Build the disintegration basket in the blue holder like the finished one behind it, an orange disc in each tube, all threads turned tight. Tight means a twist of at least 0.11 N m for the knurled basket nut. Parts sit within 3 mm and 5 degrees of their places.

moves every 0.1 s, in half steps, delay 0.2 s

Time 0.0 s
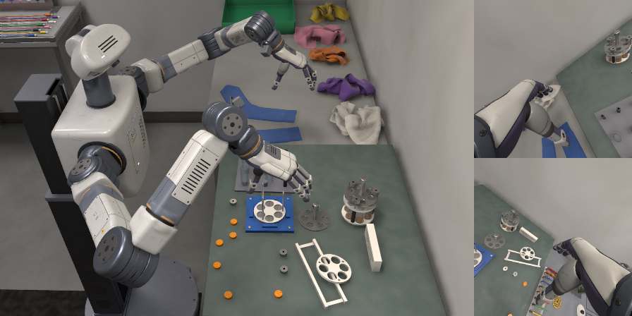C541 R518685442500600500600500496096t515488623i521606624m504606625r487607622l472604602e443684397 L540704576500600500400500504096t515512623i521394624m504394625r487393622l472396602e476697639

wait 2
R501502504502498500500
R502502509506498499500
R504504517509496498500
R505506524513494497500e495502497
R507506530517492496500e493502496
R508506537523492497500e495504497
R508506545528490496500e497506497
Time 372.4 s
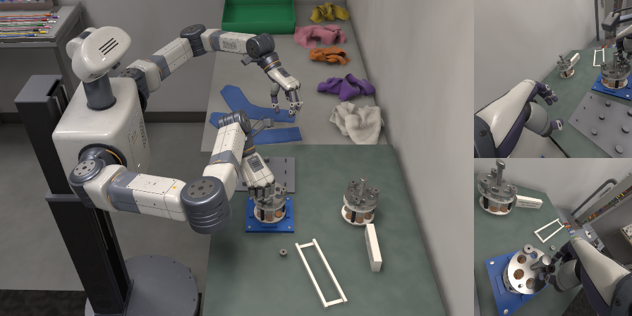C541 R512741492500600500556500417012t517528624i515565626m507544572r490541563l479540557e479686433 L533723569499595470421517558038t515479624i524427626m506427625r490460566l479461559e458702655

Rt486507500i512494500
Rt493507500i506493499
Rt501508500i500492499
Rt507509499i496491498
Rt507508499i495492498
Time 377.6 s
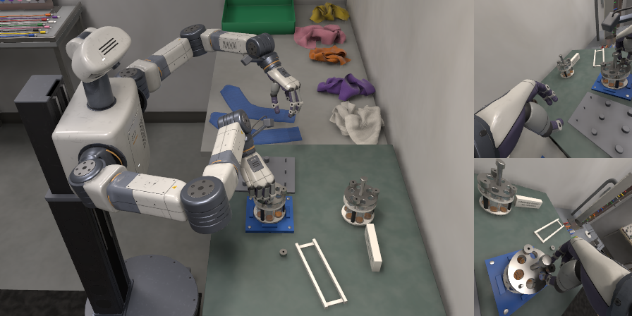C541 R512741492500600500556500417013t508528624i522567625m506544569r490540562l478540555e479686433 L533723569499595470421517558038t515479624i524427626m506427625r490460566l479461559e458702655

Rt498508500i502493500r500500501l500500501
Rt505509499i497492498r500500501l500500501
Rt508509499i495491498m500500501
Rt508505500i496495499r500500501l500500501
hold
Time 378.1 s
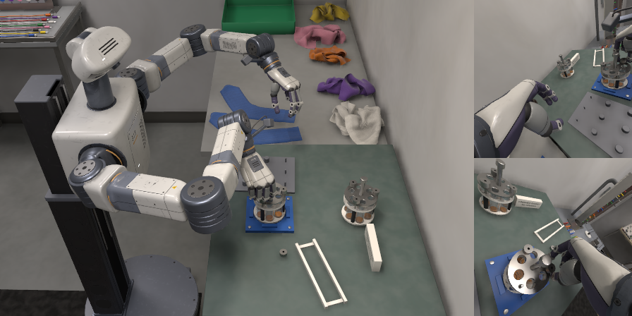C541 R512741492500600500556500417000t502538624i527557625m506544571r490540564l479540557e479686433 L533723569499595470421517558038t515479624i524427626m506427625r490460566l479461559e458702655

Rt508503499i496496498
Rt509504499i495496498
Rt510504498i494496497
Rt510505498i494496498m500500501r500500501
Rt511506498i495495498
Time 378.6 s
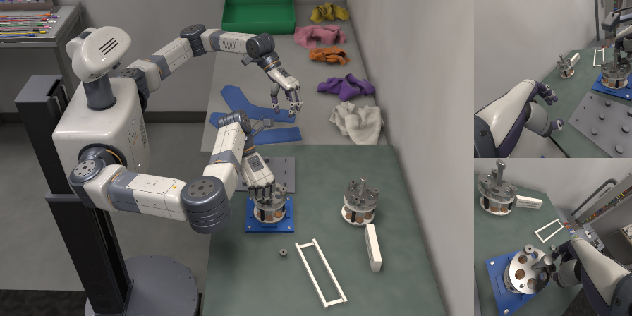C541 R512741492500600500556500417002t506535624i523559625m506544571r490540564l478540558e479686433 L533723569499595469421517558038t515479624i524427626m506427625r490460566l479461559e458702655

Rt510507498i496495498
Rt510507498i498494498
Rt507506498i499495498
Rt506501499i499500499
Rt506496500i499505500
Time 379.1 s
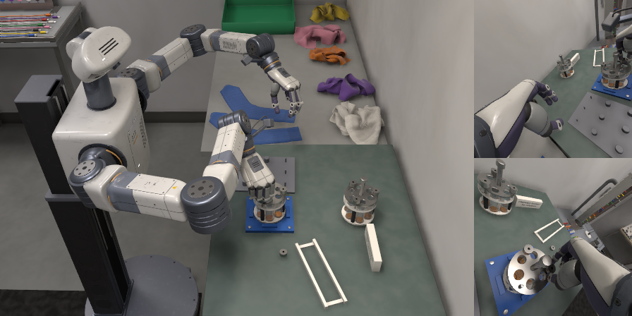C541 R512741492500600500556500417006t511532624i516562625m506544572r490540565l478540558e479686433 L533723569499595470421517558038t515479624i524427626m506427625r490460566l479461559e458702655

Rt505495500i499506500
hold
Rt499498500
hold
Rt499500500
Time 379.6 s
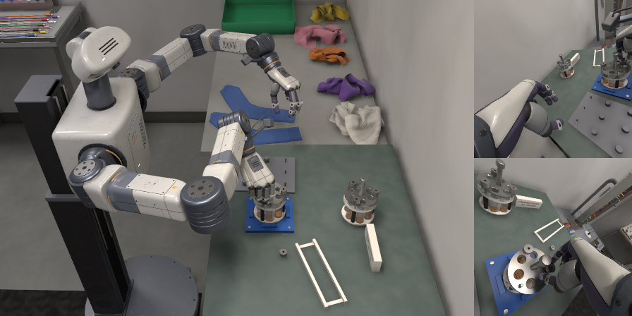C541 R512741492500600500556500417014t516527624i515568625m506544572r490540565l478540558e479686433 L533723569499595470421517558038t515479624i524427626m506427625r490460566l479461559e458702655

hold
Rt500499501i500499501m500500502r500500501l500499501
Rl500499502
Ri500499500
R500496500m500500501e498486502
R500490500e495476503
R500486500e493472503
R500486500e494478501
Re496484501
hold
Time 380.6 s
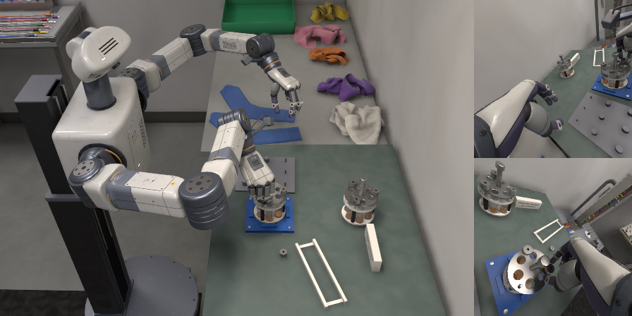C541 R512739492500600500556500417015t515526625i515567625m506544574r490540566l478539560e479683433 L533723569499595470421517558038t515479624i524427626m506427625r490460566l479461559e458702655

hold
Ri500501500
Rt499496501i500505501m500501503
Rt499484502i500519502m499506524
Rt500475501i503527501m498529544
Rt500469498i505528499m501556544
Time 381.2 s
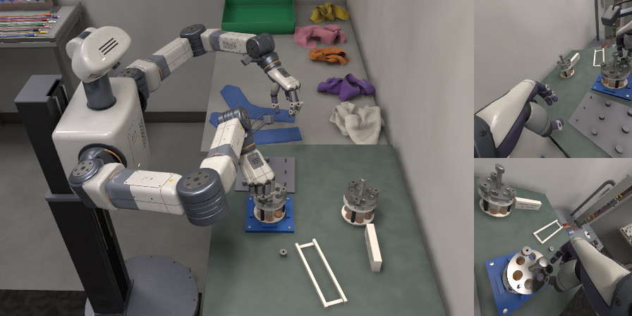C541 R512738492500600500556500417017t515525625i515569625m506544575r490540566l478539560e478681433 L533723569499595470421517558038t515479624i524427626m506427625r490460566l479461559e458702655

Rt501477496i505515498m504553525
Rt500486497i504508498m500534506
Ri503506499m500514500
Ri501504499
Ri501503499
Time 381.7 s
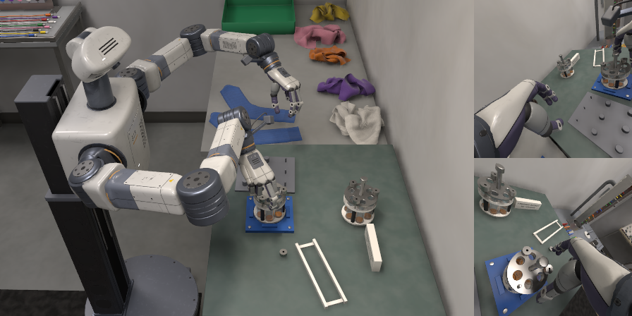C541 R512738492500600500556500417096t515489623i523602625m507602625r490540566l478539560e478681433 L533723569499595470421517558038t515479624i524427626m506427625r490460566l479461559e458702655

R500500500500498500500t500507501i500491501m500493500
R500500500500492500500t500516502i500488501m500488500e493484496
R500500500500482500500t500516501i500489500m500489500e485470493
R500498500500476500500t500512500i500491499m500489500e481462492
R498498500500472500500t500510500i500490500m500488500e480466489
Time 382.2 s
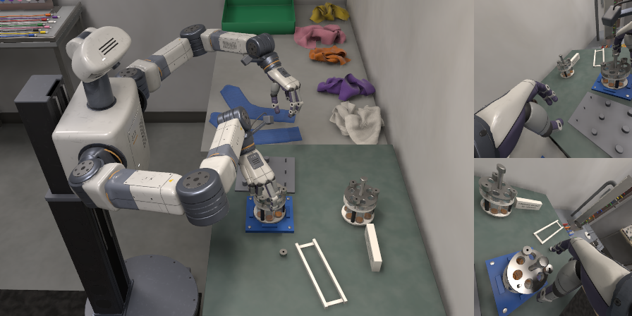C541 R512738492500600500558500419082t515499625i523594626m506597626r490540566l478539560e477678433 L533723569499595470421517558038t515479624i524427626m506427625r490460566l479461559e458702655

R498500500500472500500t500513500i500488500m500488500
R500500500500472500500t500513500i500488500m500488500
R502500500500472500500t500510500i500488500m500488500
R500500500500472500500t500509500i500489500m500488500
R500500500500472500500t500502500i500495500m500494500
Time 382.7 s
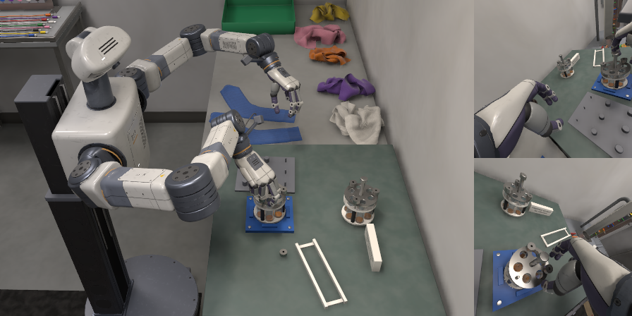C541 R512738492500600500576500435046t515517625i523577625m506579626r490540566l478539560e473674429 L533723569499595470421517558038t515479624i524427626m506427625r490460566l479461559e458701655

R500500500500472500500t500503500i500496500m500495500e483500476
R500500500500472500500t500502499m500498499
R500498500500472500500t500507499i500495499m500496499r500500498l501500498e486514472
R500500500500472500500t500502499i500498499m500498499r499500500l501500500
R500500498500472500500t500505499i500498499m500497499r500500498l500500499
